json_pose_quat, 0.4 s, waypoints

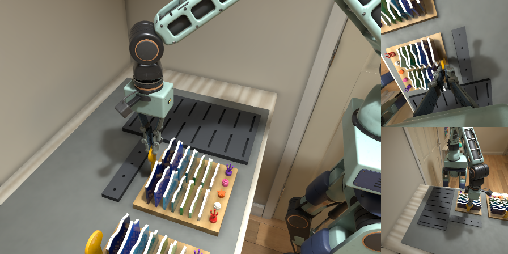R 567 212 145, 0 0 -100, 100 1 0, 5. Base. Camera 308 710 688, 23 -72 -65, -94 -34 4
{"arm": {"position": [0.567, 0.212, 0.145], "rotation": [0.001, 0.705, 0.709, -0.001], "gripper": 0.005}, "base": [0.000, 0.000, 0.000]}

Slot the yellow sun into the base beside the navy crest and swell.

{"arm": {"position": [0.567, 0.212, 0.142], "rotation": [0.002, 0.705, 0.709, -0.001], "gripper": 0.000}}
